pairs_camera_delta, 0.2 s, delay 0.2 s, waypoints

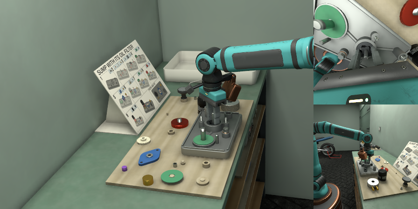R 209 53 1564, 10 91 41, -43 -33 84, 32. Camera 788, -10 -91 -41

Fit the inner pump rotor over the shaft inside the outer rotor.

position x=-2 y=-9 z=-4 rotation rx=+0.1 ry=+0.4 rz=+0.3 grip=-1
